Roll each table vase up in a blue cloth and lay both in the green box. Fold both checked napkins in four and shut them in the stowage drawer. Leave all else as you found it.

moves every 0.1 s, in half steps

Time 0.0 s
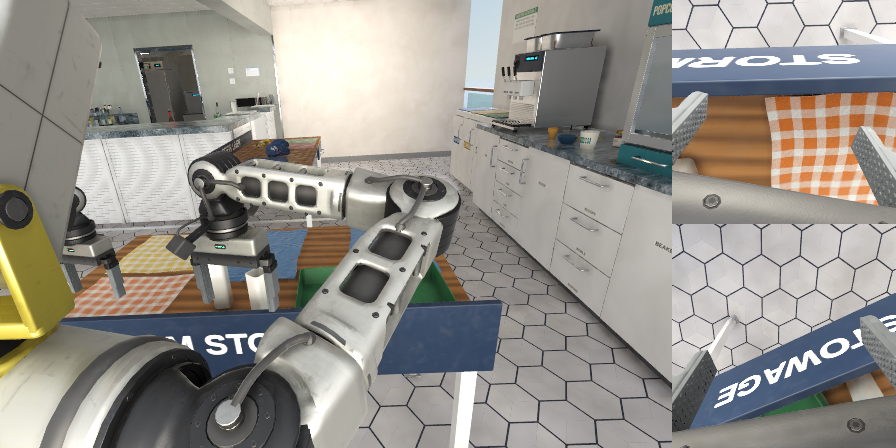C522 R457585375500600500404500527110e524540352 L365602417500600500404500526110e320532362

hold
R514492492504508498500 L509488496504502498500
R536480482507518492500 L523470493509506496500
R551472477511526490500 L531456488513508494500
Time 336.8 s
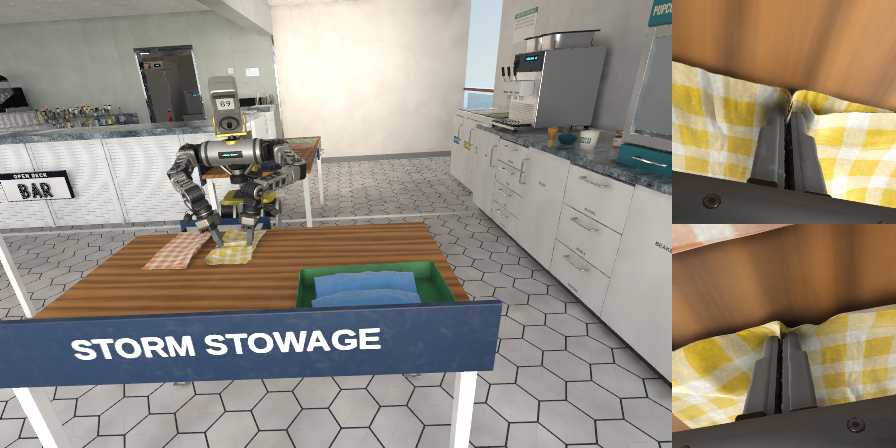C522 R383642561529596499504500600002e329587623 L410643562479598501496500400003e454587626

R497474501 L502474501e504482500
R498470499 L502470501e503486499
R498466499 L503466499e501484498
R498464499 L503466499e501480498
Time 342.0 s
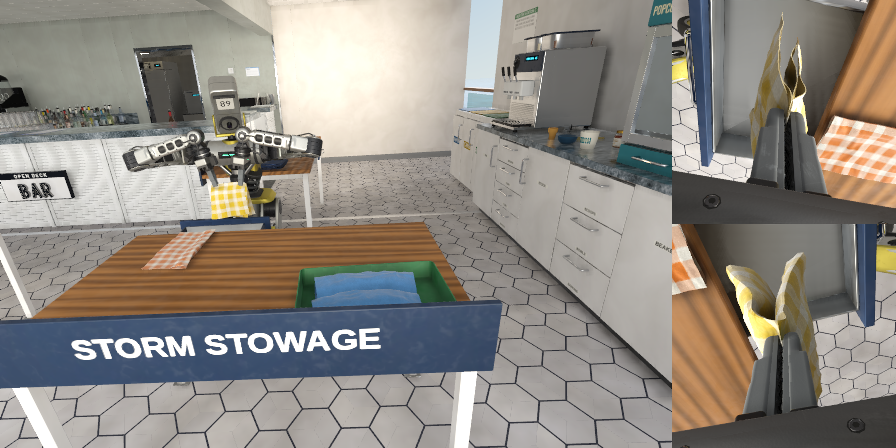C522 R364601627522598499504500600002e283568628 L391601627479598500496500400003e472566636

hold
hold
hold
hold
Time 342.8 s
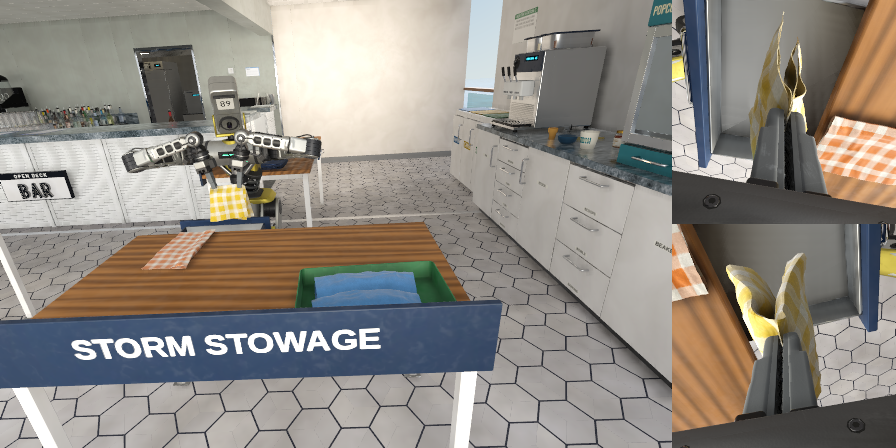C522 R363603627522598499504500600002e281570629 L390603626479598500496500400003e470567635

R485532491 L488530488
R487536490 L488534488
R491538488 L494540487500500500500
R494542487 L498542487
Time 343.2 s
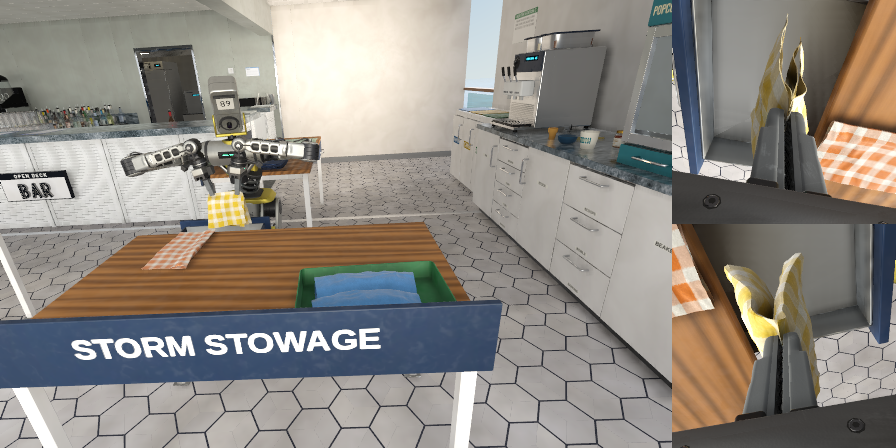C522 R360611624522598499504500600002e278575630 L387611623479598501496500400003e469571633

R497546486 L499544486
R497548486 L499546486
R496548484 L500546484
R498544480 L501544479
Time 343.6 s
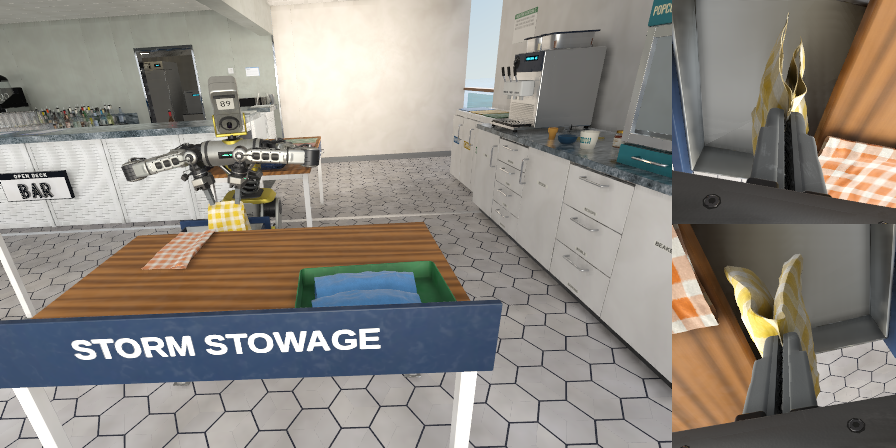C522 R359621621522598499504500600002e277581631 L387621620479598501496500400003e469576633

R498540476 L501540475
R499538474 L502538473
R501536475 L504536474
R500534477 L503532476e498510499
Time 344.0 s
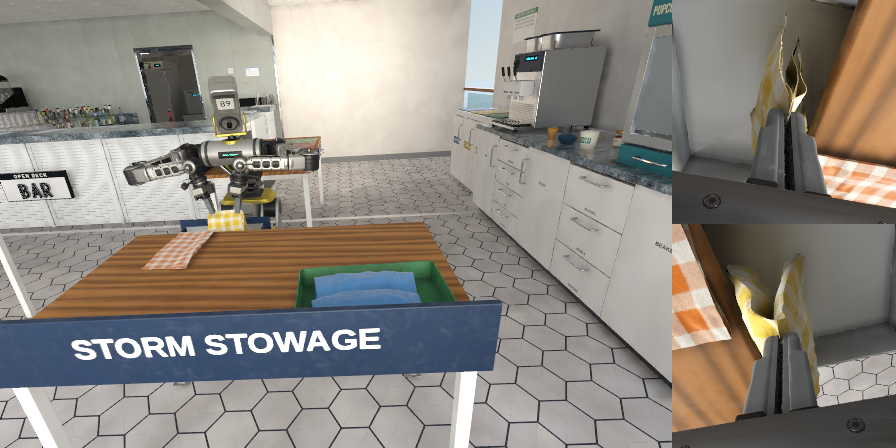C522 R359629615522598499504500600002e278585631 L387629614479598501496500400003e468581633

R501530479 L503530479e498506499
R500528484 L503528483
R500526488 L504524486
R500520488 L503520488
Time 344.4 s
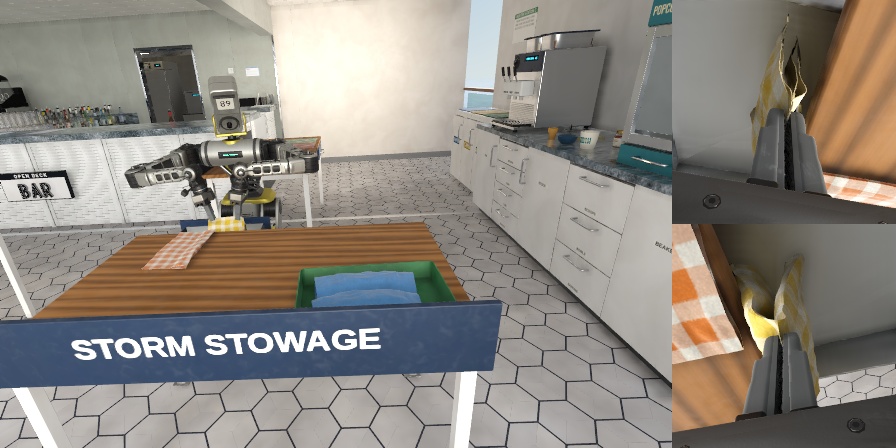C522 R360635611522598499504500600002e279588631 L387635610479598501496500400003e467583632

R500512493
hold
L502500501
hold
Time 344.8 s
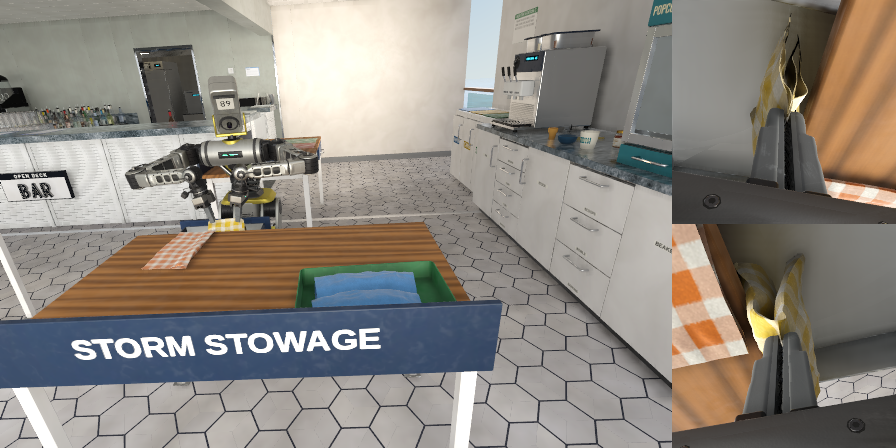C522 R360637610522598499504500600002e279588631 L387637609479598501496500400003e467583632

hold
hold
hold
hold
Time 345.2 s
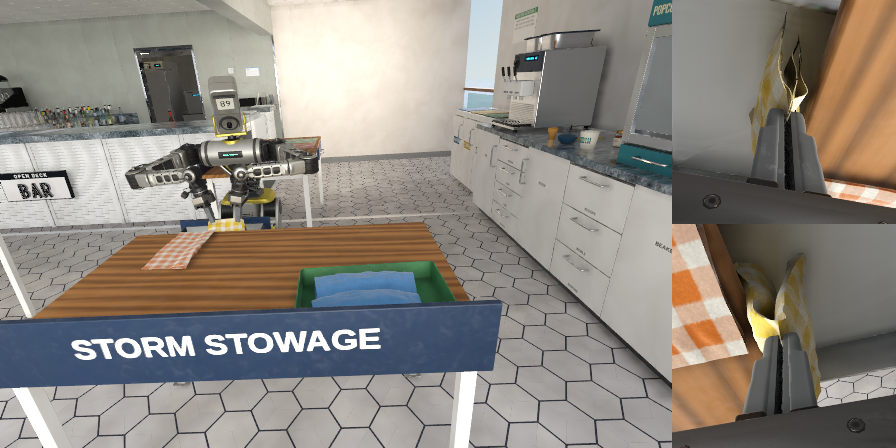C522 R360637610522598499504500600002e279588631 L387637609479598501496500400003e467583632

hold
hold
hold
hold
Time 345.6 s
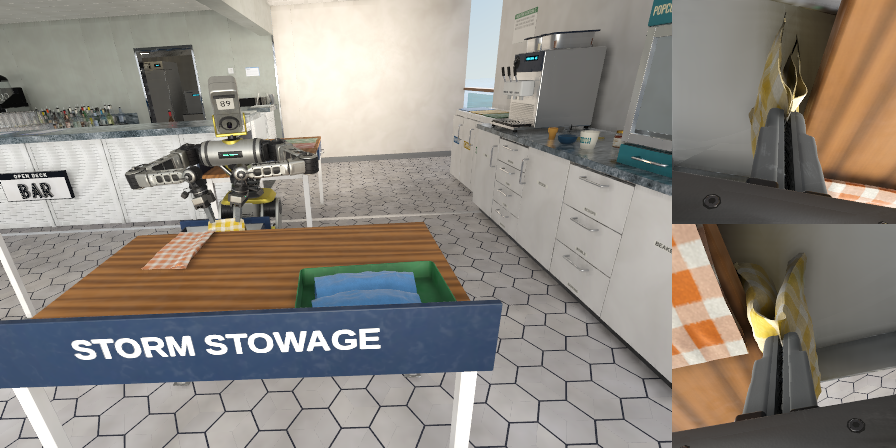C522 R360637610522598499504500600002e279588631 L387637609479598501496500400003e467583632

hold
R498498499489500503500e496488500 L501498498488500500500
R499496497477500503500 L500494496477500500500
R498494496471500501500 L501494494471500501500
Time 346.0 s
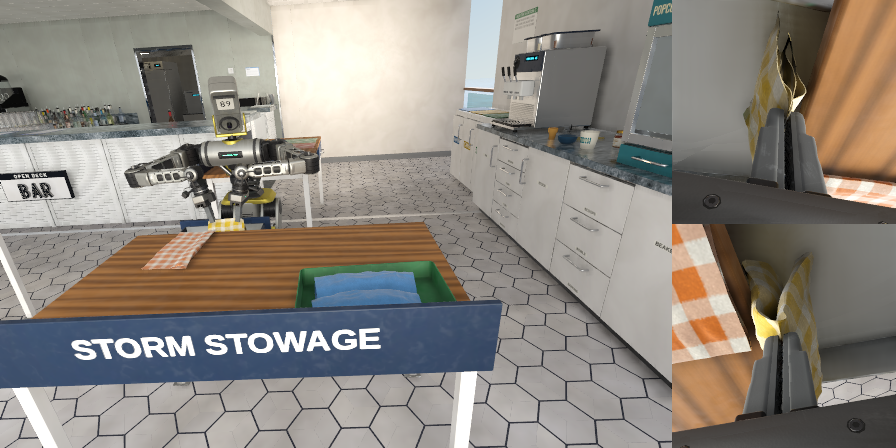C522 R360636610521598493504506600002e278587631 L387637609479598495496494400003e468583633

R497496493468500502500 L501496494469500500500
R499500495468500502500 L501498494468500499500
R499500495468500502500 L501498494468500499500
R499502495468500502500 L501500494469500500500
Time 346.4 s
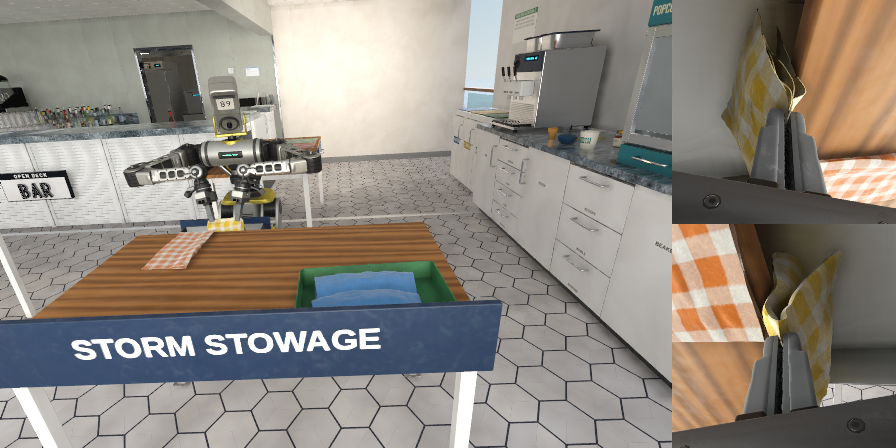C522 R360635609520593468504532595002e277586632 L387636608478593470496468405003e471583635

R498504496473500502500 L500504496472500500500
R498504499486500501500 L501504498483500501500
R500502500496500500500
hold
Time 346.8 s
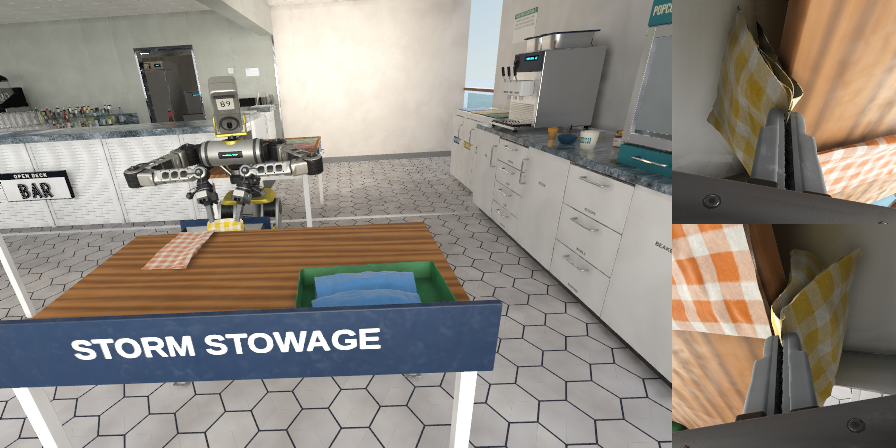C522 R360636608520588457503544590002e277587632 L387636607477588458497456410003e472585636

hold
hold
hold
hold
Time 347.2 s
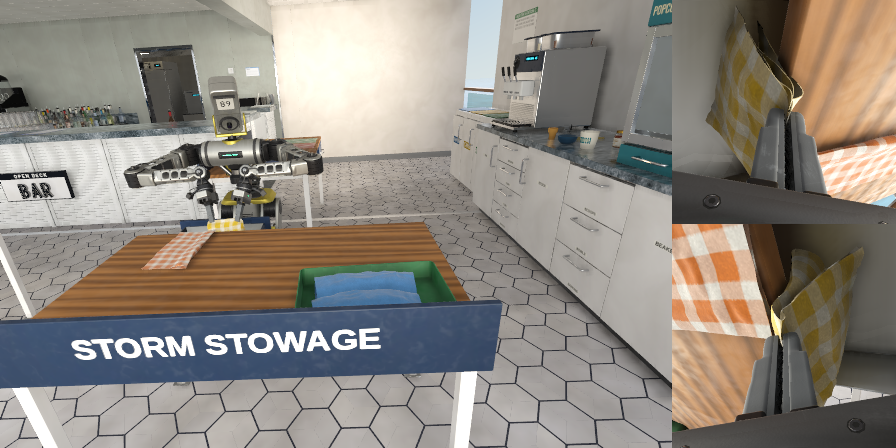C522 R360636608520588457503544590002e277587632 L387636607477588458497456410003e472585636

hold
hold
hold
hold
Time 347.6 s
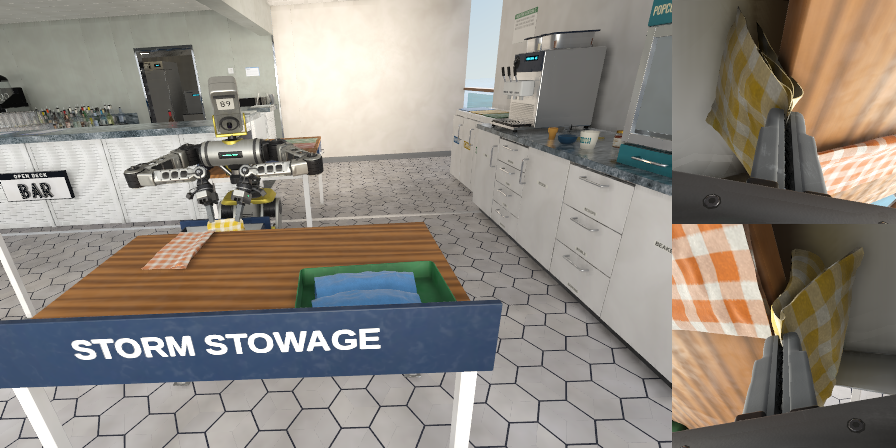C522 R360636608520588457503544590002e277587632 L387636607477588458497456410003e472585636

hold
hold
R497508505 L502506504
R498514508 L502512508
R498518511 L501518510
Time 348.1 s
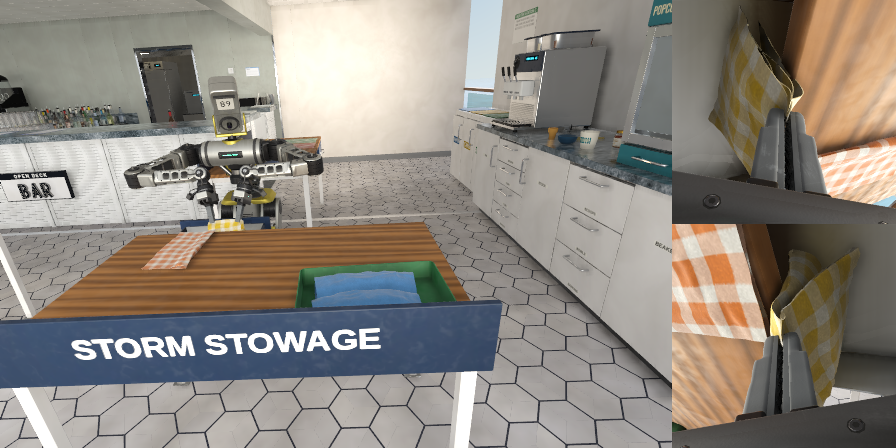C522 R360637609520588457504543590002e277588632 L387637608477588458497456410003e472586636

R499520513 L502518513
R499520518 L501518517
R498518522 L501518522
R498518527 L501518526501498498500e497504498
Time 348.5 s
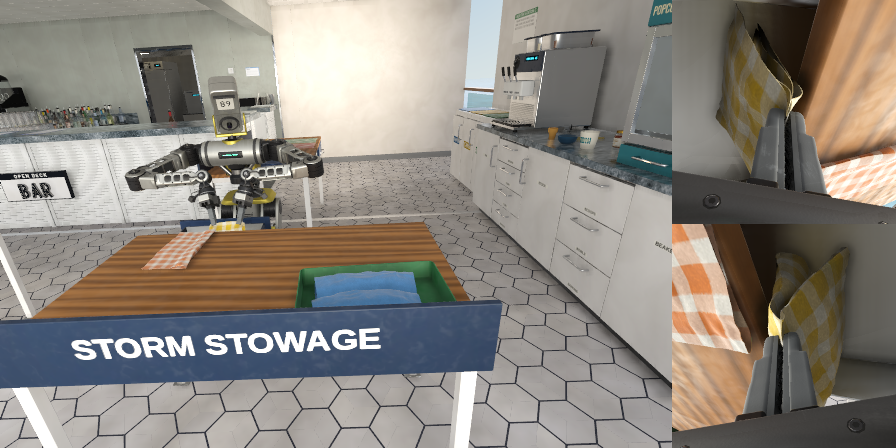C522 R360641612520588457503544590002e277591633 L387641611477588458497456410003e472588637

R499520529502500501500 L501518529503500499500
R498522531504500500500 L501520529503500499500
R499522532506500501500 L502522532505500499500
R499524532506500501500 L501522533505500499500
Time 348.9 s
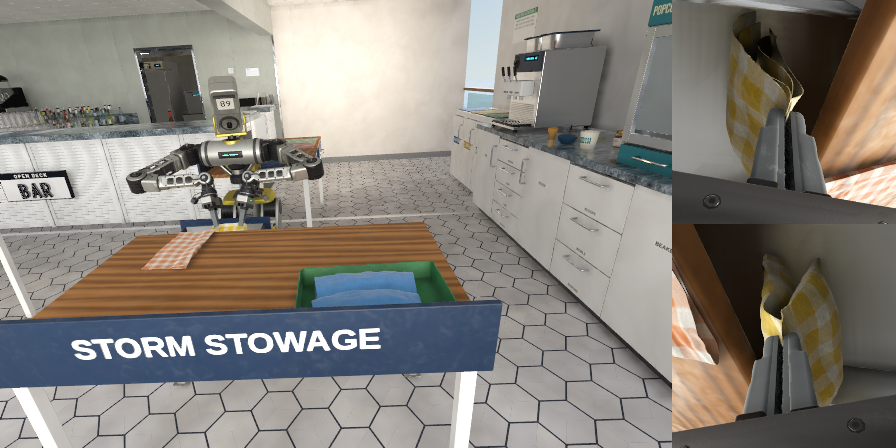C522 R360645618520589459503541591002e277594633 L387645617477589460497458409003e472590637

R498524534506500501500 L501524533507500500500
R498526534509500501500 L501526533507500500500
R498528534509500501500 L501526533510500499500
R498528534509500501500e503512502 L501528533510500499500
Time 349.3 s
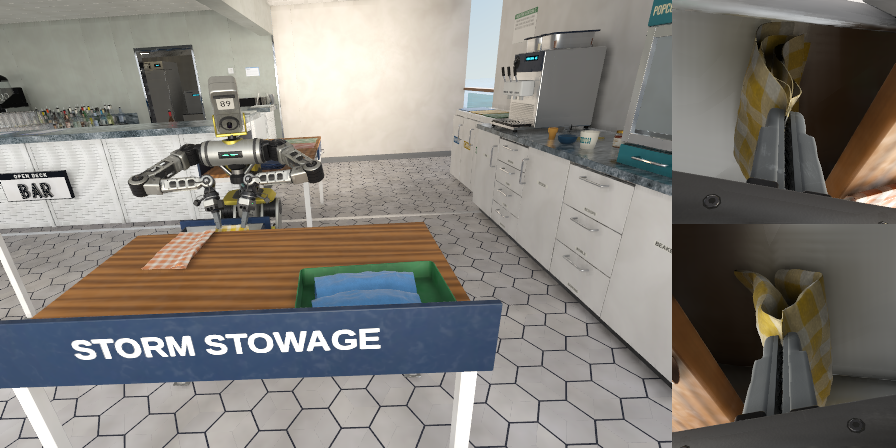C522 R360651625520591464503536593002e278598634 L387651624478591465497464407003e471593637

R498528534512500500500 L501528533510500499500
R498530534513500501500 L501528533512500500500
R497530533513500501500 L501528533514500499500
R499528532513500501500 L502528532514500499500
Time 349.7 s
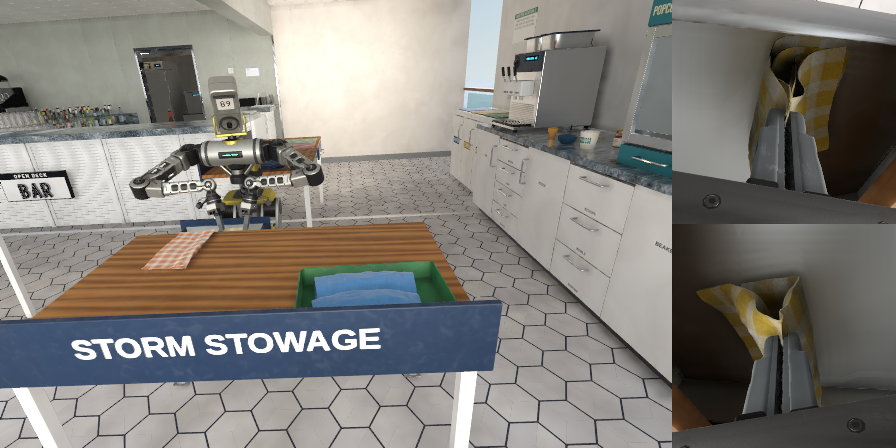C522 R360656631520593471503529596002e278601635 L387656630478593472496471404003e471597638

R498528531516500500500 L502528532514500499500
R498528531516500500500 L502526532515500498500
R498526531516502500500 L500524531517500499500
R499524529516500500500 L500524528517500499500
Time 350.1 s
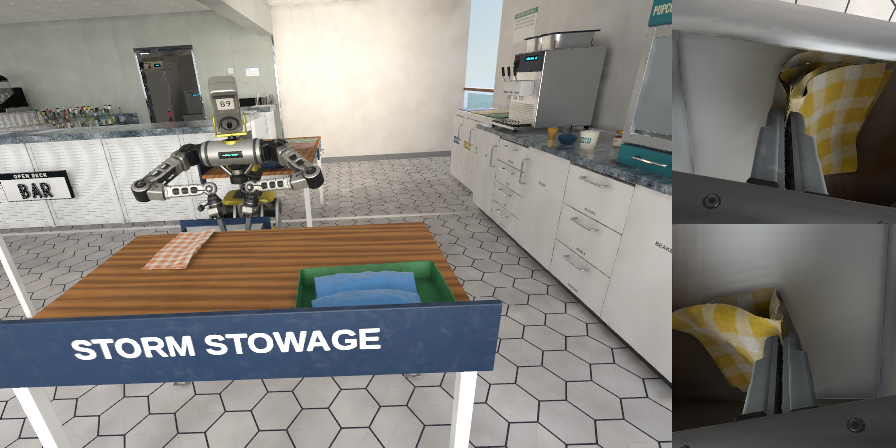C522 R360663639521596482504517598002e278604637 L387663638478596484496483402003e470600639

R498522527516500500500 L501522526515500498500
R498520527516500500500 L501520526514500499500
R498518527513500501500 L501518526512500500500
R500516523511500502500 L503516523510500499500
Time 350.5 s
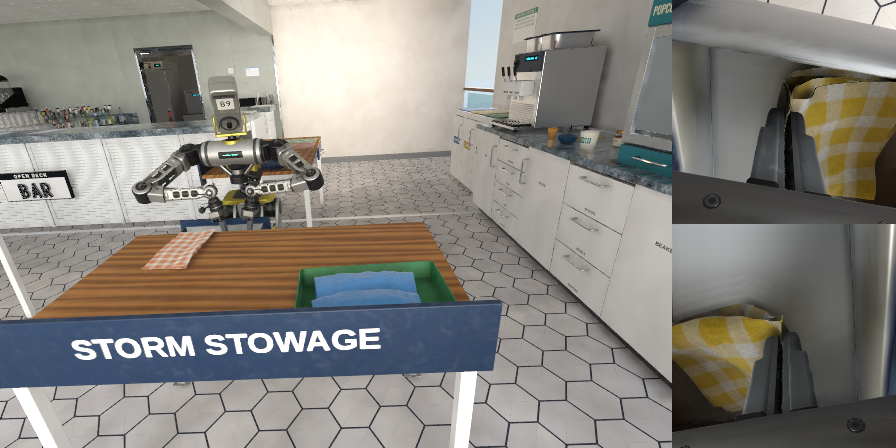C522 R360667644521597492504507600002e277607638 L387667643479598494496493400003e470602640

R498514522509500501500 L501514522510500499500
R498512520509500501500 L500512519510500499500
R499510518509500501500 L501510517507500500500
R498508511 Le499494497
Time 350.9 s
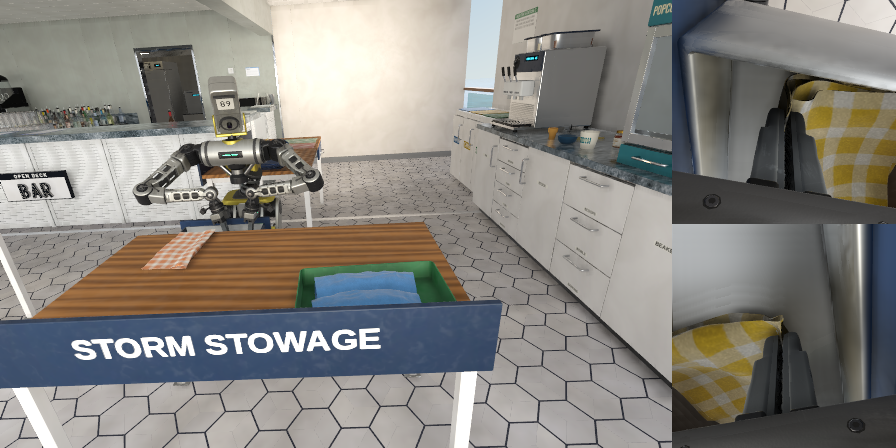C522 R360669647521598498504502600002e277609639 L387669646479598499496499400003e470604640

hold
hold
hold
R499500502502500501522 L502500501501500498521
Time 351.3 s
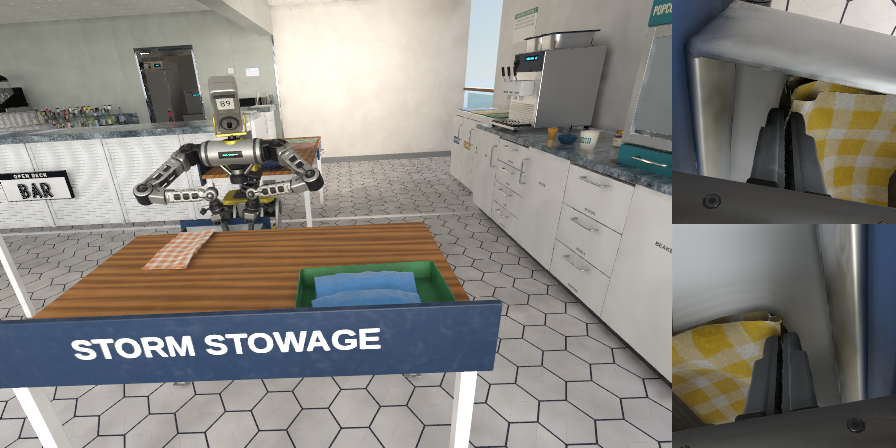C522 R360670648521598499504500600002e277609639 L387670647479598500496499400003e470603640

hold
hold
L499500502
hold
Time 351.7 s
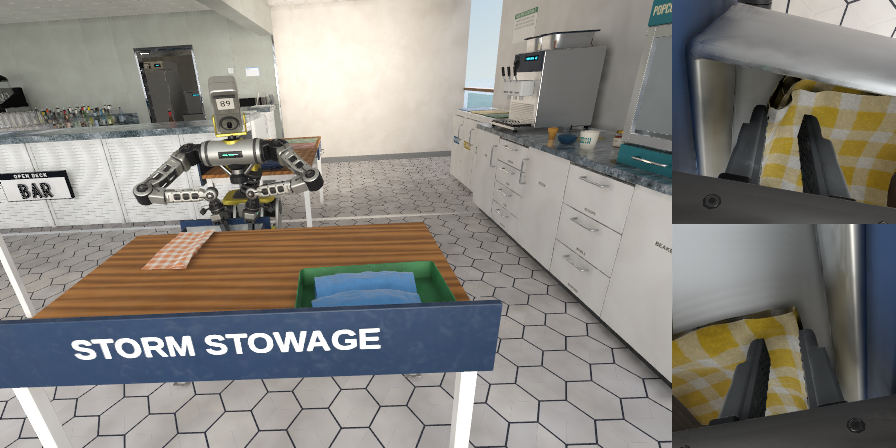C522 R360670648521598500504500600024e277609639 L388670647480598500496500400024e470603640

hold
hold
hold
R499496502 L500494500
R499486502 L499486502
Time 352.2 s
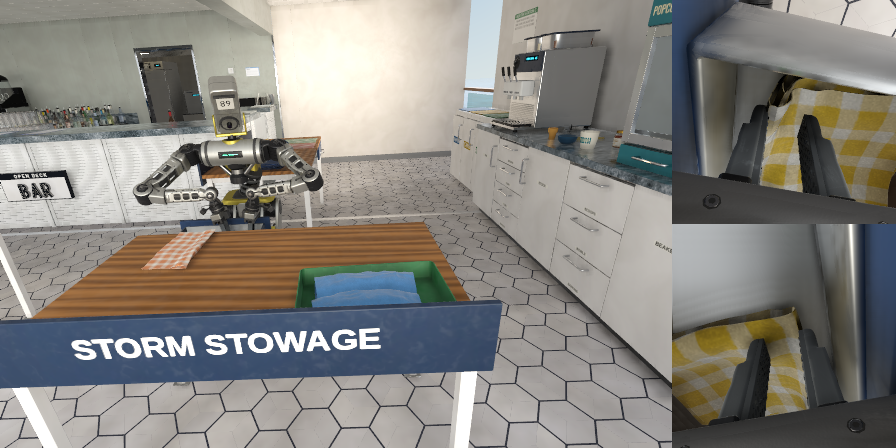C522 R360670648521598500504500600024e277608639 L388670647480598501496500400024e470603640

R501474503 L501476503
R501466503 L501466503
R502456501498500499503 L500456500500500500503
R500446500 L500446500
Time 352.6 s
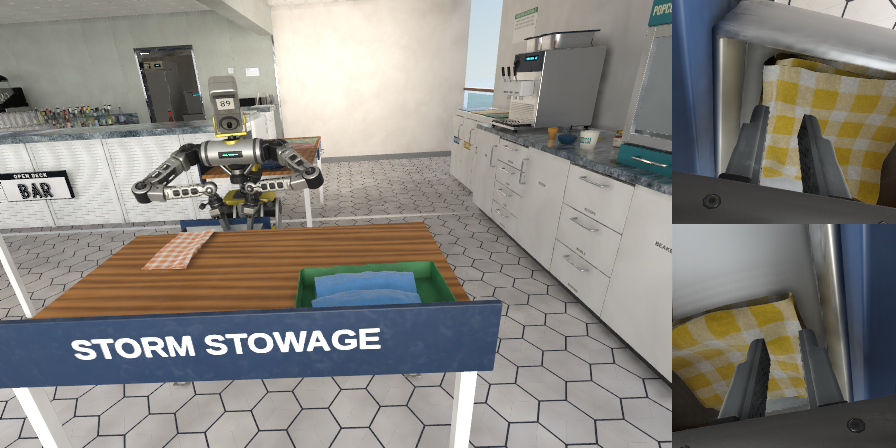C522 R360662649521598499504500600024e277605637 L388662648479598500496500400027e470599639

R496436495500500500508e499460483 L496436495500500500505
R488426488 L488426488
R478420478502500501506 L478420478500500500506
R469420470 L467418469
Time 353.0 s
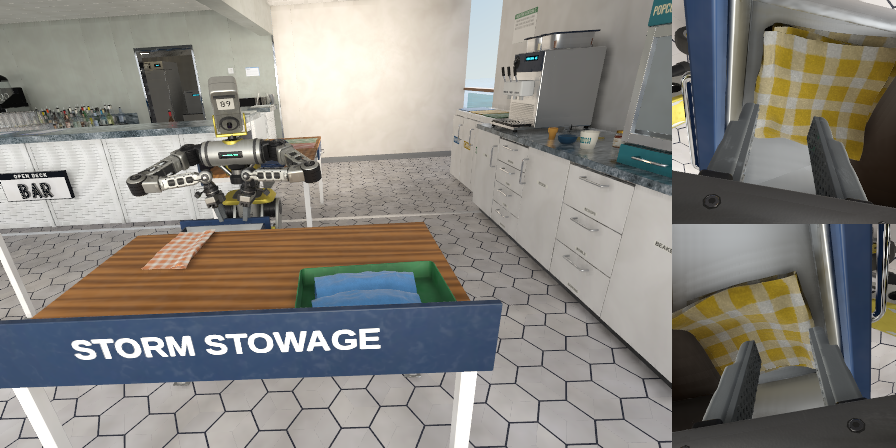C522 R357646646521598499504500600038e275595635 L385646645479598500496499400038e468591634

R460426458500500500507 L459424459500500500507
R451434445 L452434448
R452446441 L452446441
R458460442 L458460442
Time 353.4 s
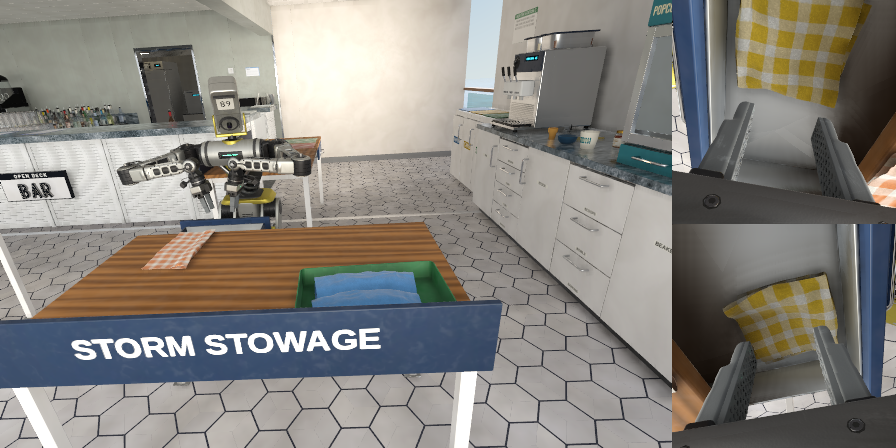C522 R347631635521598499504500600045e264585641 L375631634479598500496500400045e458583627

R472476457 L470476456
R488490481 L487490478500500500500
hold
hold
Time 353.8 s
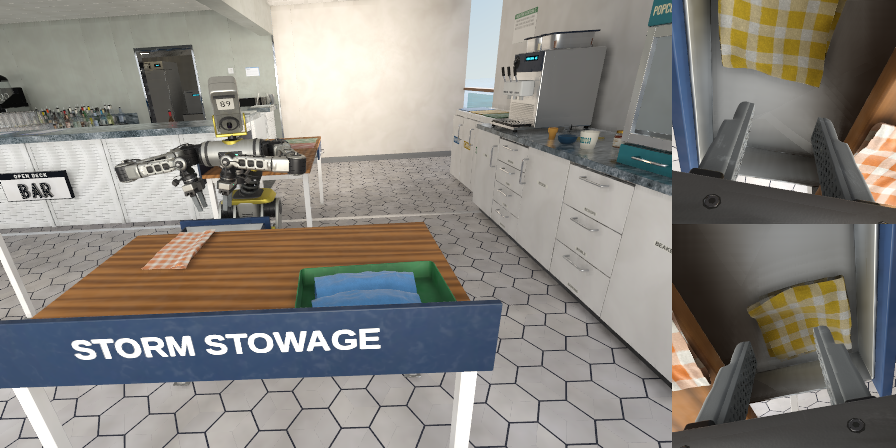C522 R344627630521598499504500600045e262583643 L371627629479598501496500400045e454581625

hold
hold
hold
R502502501 L502502501
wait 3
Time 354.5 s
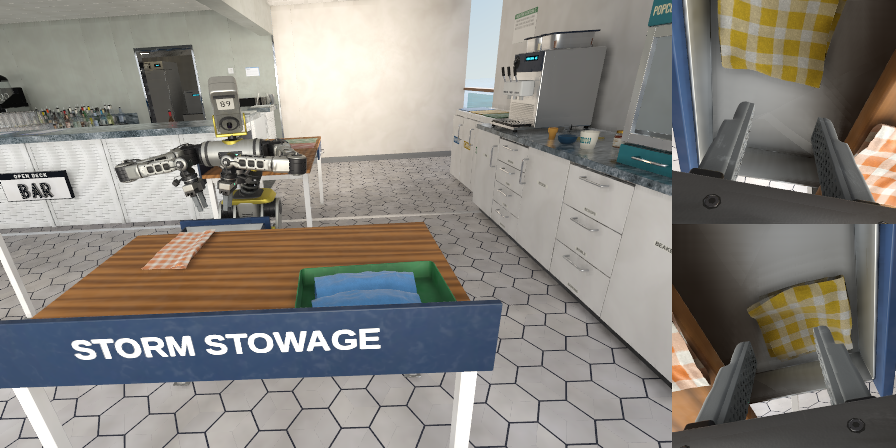C522 R344628630521598499504500600045e262583643 L372628629479598501496500400045e455582625

R489500472 L490500471501500503500
R480500444 L481500442e487498495
R477500433 L477502433501500503500e477496491
R479500434 L479502434e477500491
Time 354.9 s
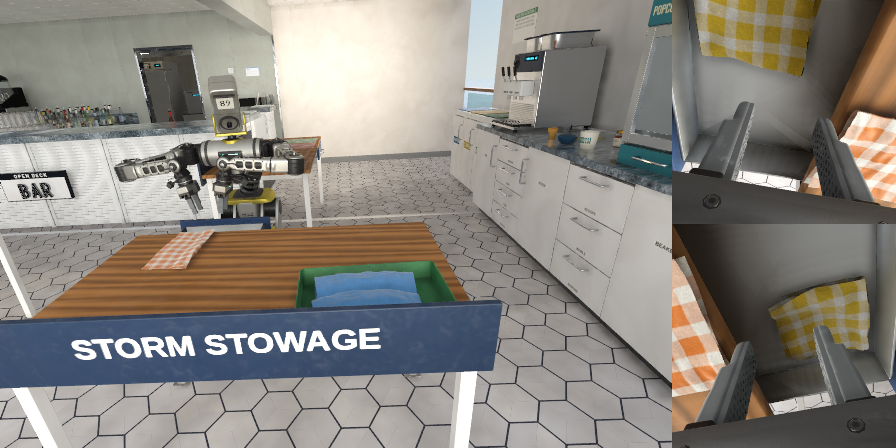C522 R340628620521598499504500600045e261583644 L368628619478598501496500400045e452581624

R480500432 L480498432498500503500e479502492
R480498432 L480498432500500504500e475502492
R482500433 L482500433500500504500e475502492
R485500432 L485500432e476500493
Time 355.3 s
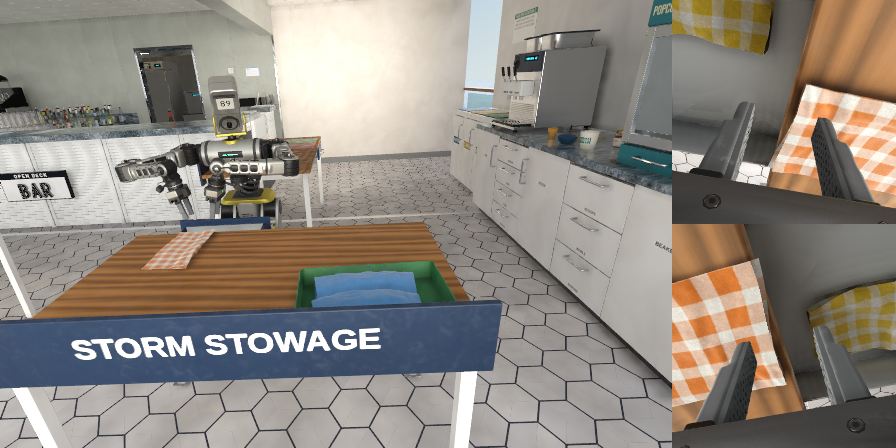C522 R336628605521598500504499600045e263583642 L364628604475597501496500400045e446582622

R486500433 L486500433499500502500e472502492
R487502432 L487500432498500503500e467502492
R487506432 L488504430500500504500e469500493
R488508430 L488508430500498504500
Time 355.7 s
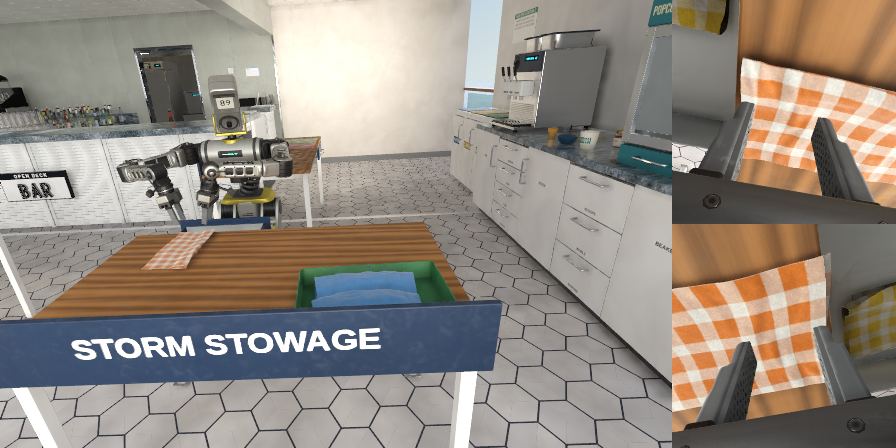C522 R333628590521598500504500600045e267583638 L361628589473596502496500400045e439582621

R488510430 L488510430
R490510431 L487510432498500503500
R490514436 L491516434
R491518437 L492520435
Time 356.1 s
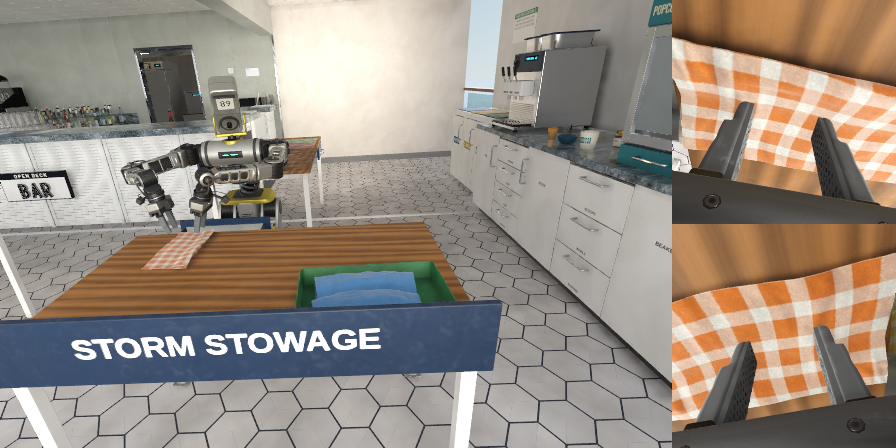C522 R330631575521598500504499600045e275584632 L358631573471596501496500400045e429583619

R492528439 L490528438
R492538446 L492536444
R496538467e526504488 L496534465
R499530486e513506494 L499528486
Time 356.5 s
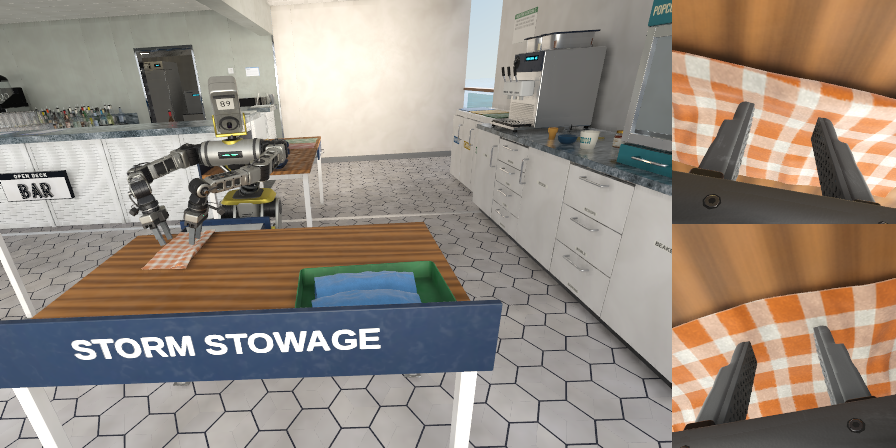C522 R329638564521598500504499600045e283586628 L356638562471596501496500400045e415585620

R500520496e505510499 L502522497
R500520500e500506500 L501520498
R500518500e499506502 L500518500
R500514500 L500514500
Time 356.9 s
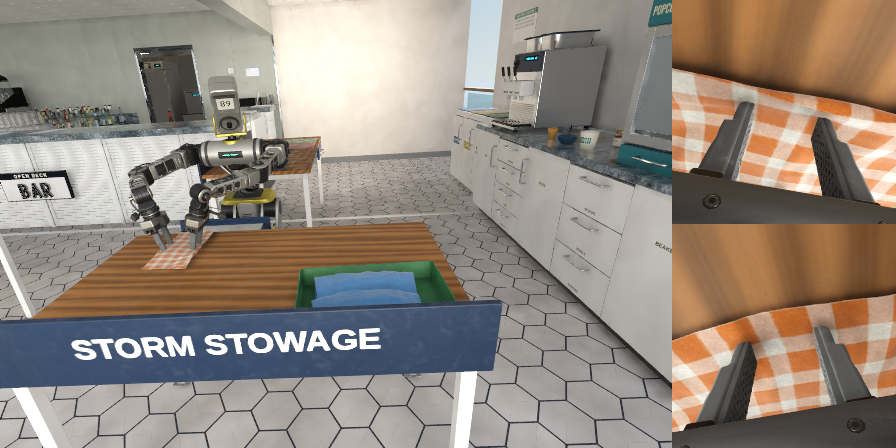C522 R329643564521598499504500600045e284587628 L357642562471596501496500400045e414587621

R500510500 L500510500
R500508500 L500508500
L500506500
R500506500
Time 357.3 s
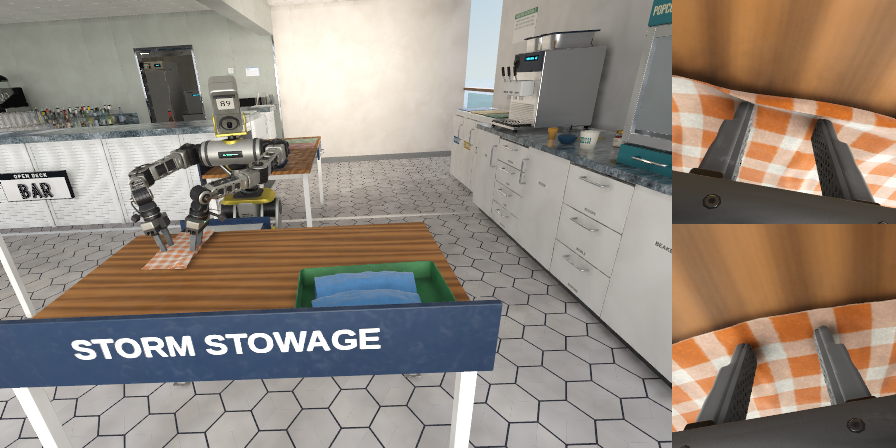C522 R329644564521598499504500600045e284588628 L356644562471596501496499400045e413587621

L501506498
hold
hold
R500506500500500500494 L500506500500500500494
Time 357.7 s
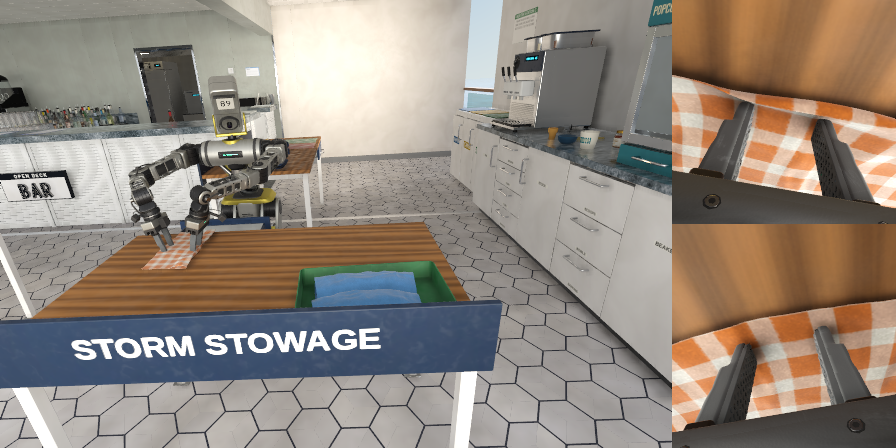C522 R329644564521598499504500600043e284588628 L356644562471596501496500400043e413587621

hold
hold
hold
R498506499500500500494 L501506498500500500494
hold
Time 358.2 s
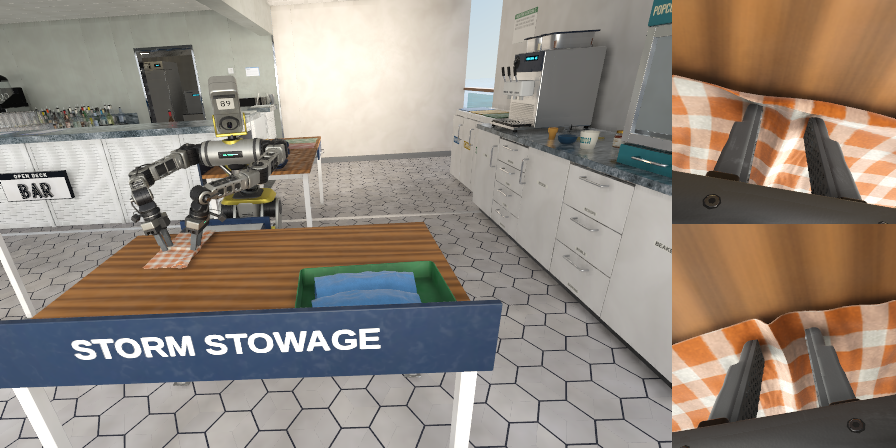C522 R329644564521598499504500600033e284588628 L356644562471596501496499400033e413587621

hold
R499506502502500501494 L501506498501498498494
hold
L501506498500500500497
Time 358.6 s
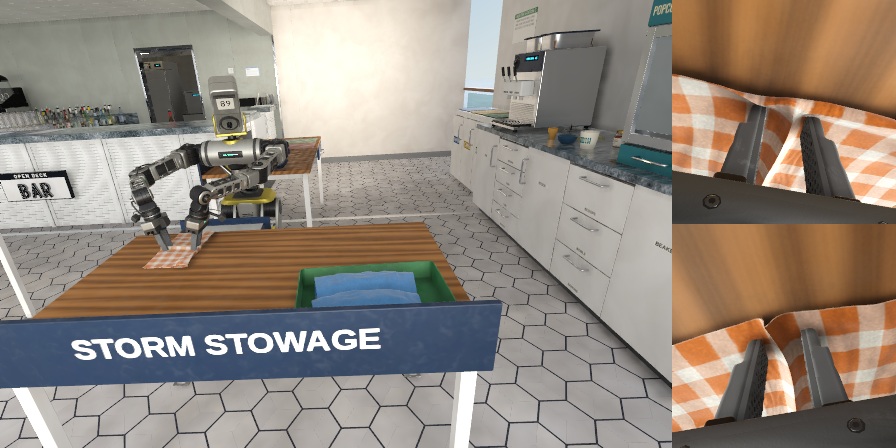C522 R329644564521598499504500600027e284588628 L356644562471596501497500400027e413587621

hold
hold
hold
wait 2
L500506500500500500503
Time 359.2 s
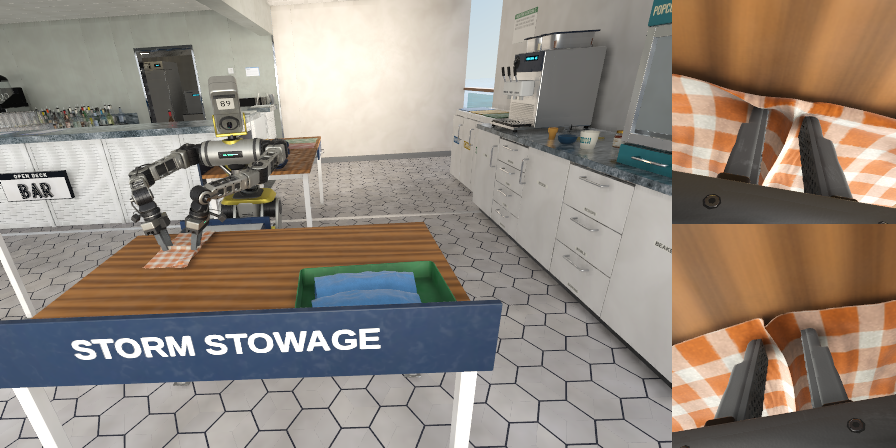C522 R329644564521598499504500600027e284588628 L356644562471596501496500400027e413587621

hold
L500506500500500500497
hold
hold
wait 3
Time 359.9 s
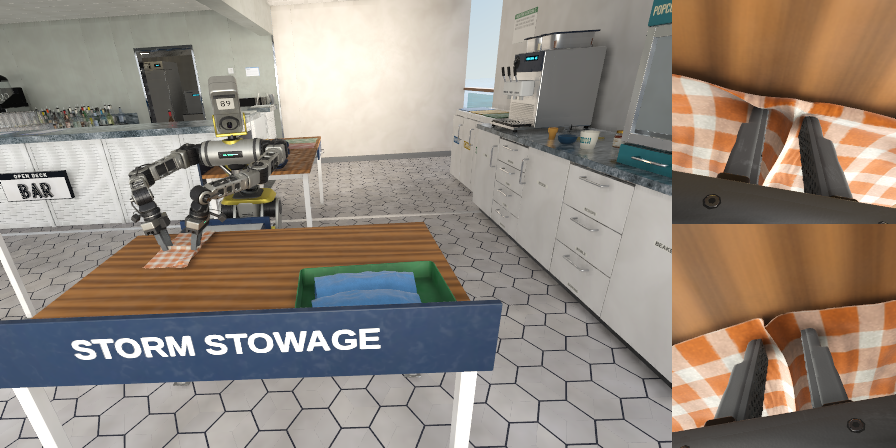C522 R329644564521598499504500600027e284588628 L356644562470596501496500400025e413588621

L501506498501500498503
hold
hold
L502506501500500500497
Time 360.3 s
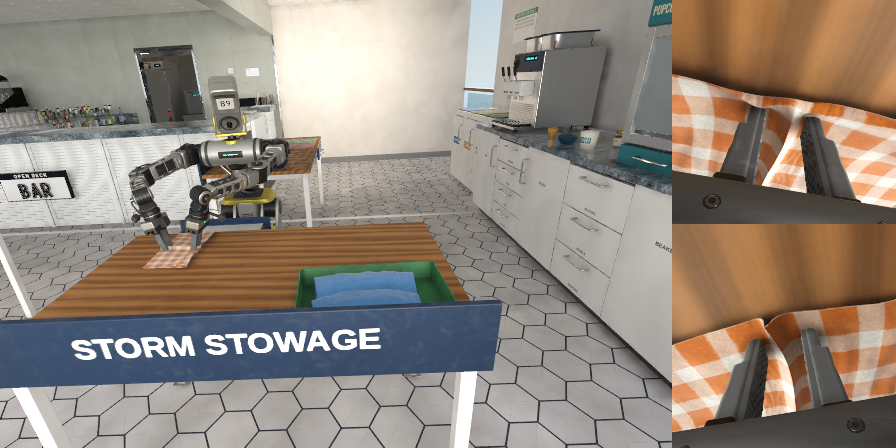C522 R329644564521598499504500600027e284588628 L356644562471596501496500400028e412587621

hold
hold
hold
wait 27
R498506499500500500494 L500506500500498500496
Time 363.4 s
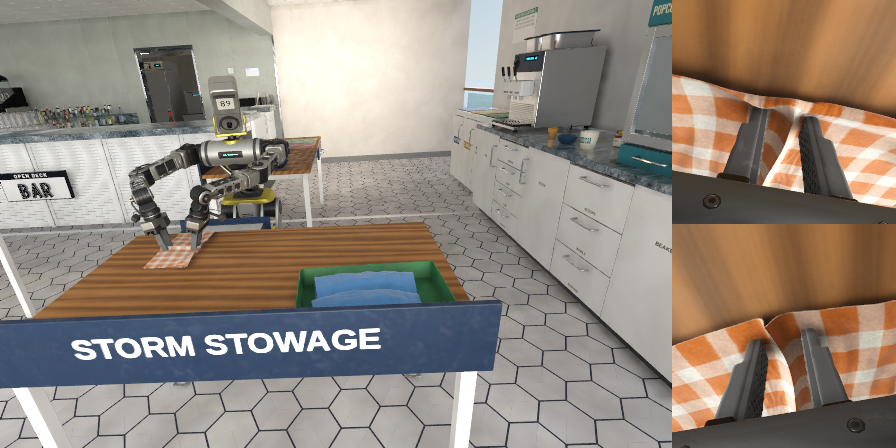C522 R329644564521598499504500600027e284588628 L356644562471596501496500400024e413587621

hold
L501506498500500500497
L501506498501500498490
hold
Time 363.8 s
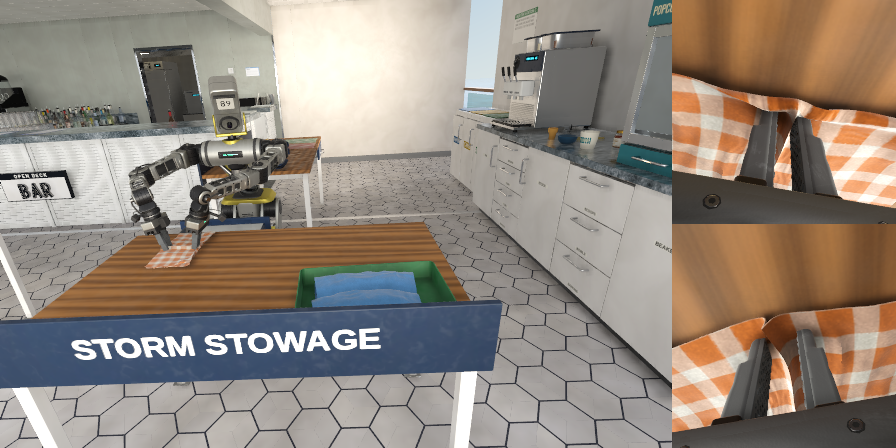C522 R329644564521598499504500600022e284588628 L356644562471596501497500400012e413587621

L501506498500500500509
hold
hold
hold
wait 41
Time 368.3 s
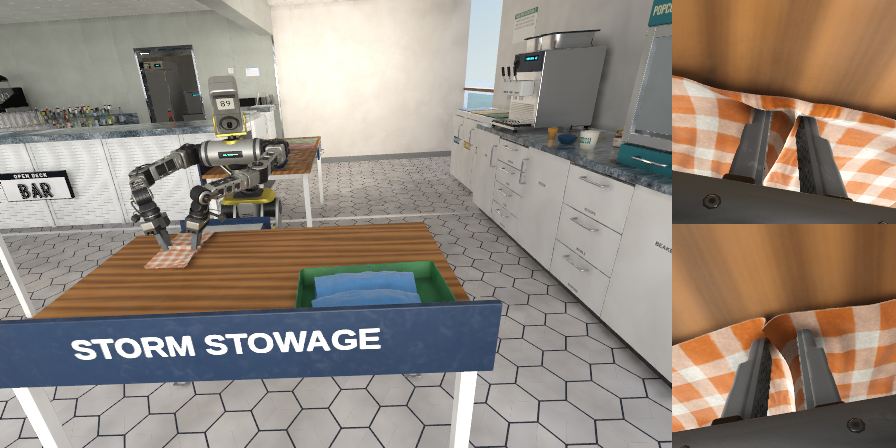C522 R329644564521598499504500600022e284588628 L356644562471596501496500400021e413587621

R499506502500500500494 L500506500500500500494
hold
hold
R498506499502500501497
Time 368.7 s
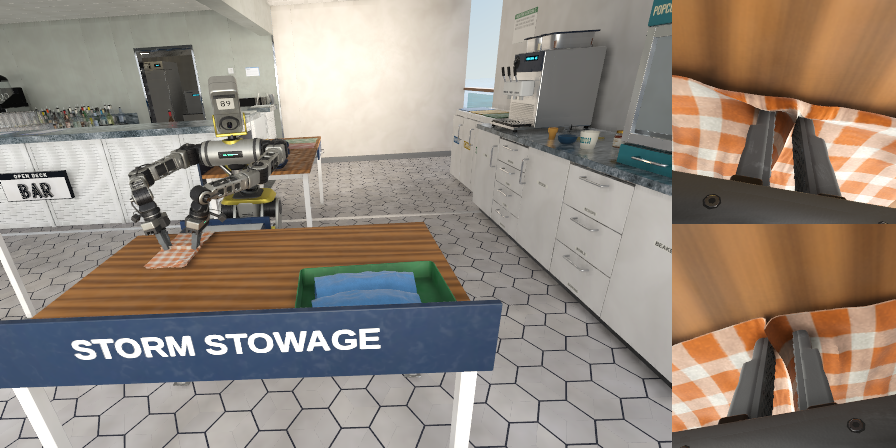C522 R329644564521598499504500600013e284588628 L356644562470596500496499400015e413588621

hold
hold
hold
R498506499500500500497 L500506500501500498495
R498506499500500500506
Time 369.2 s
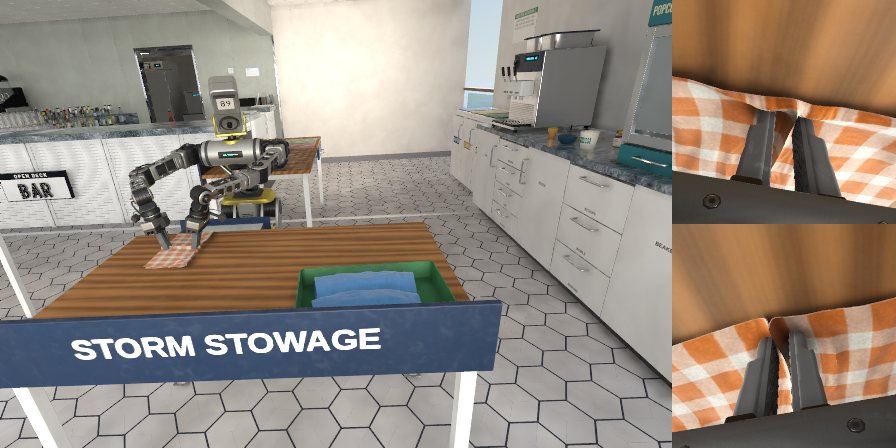C522 R329644564521598499503500600010e284588628 L356644562471596501496500400010e413587621

L501506498500500500497
R500506500500502500490
R500506500500502500497 L502506501500500500497
R499506502502500501497
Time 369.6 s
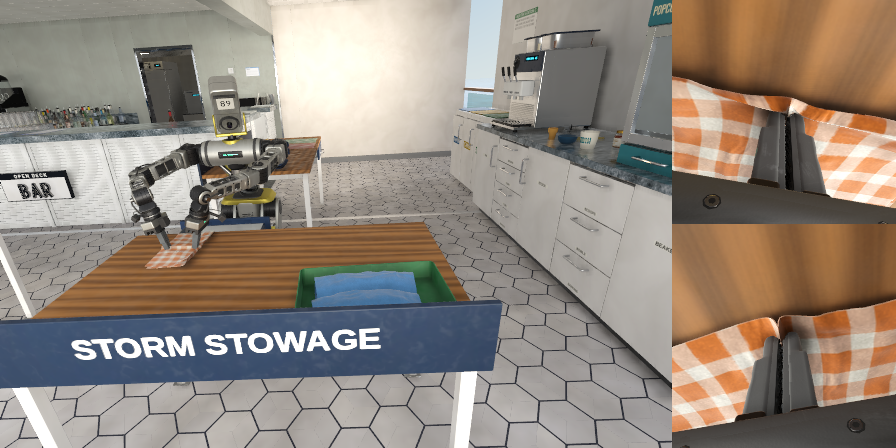C522 R329644564521598499504501600003e284588628 L356644562471596500496499400002e413588621

L502506501503500499497
hold
L500506500500500500500
hold
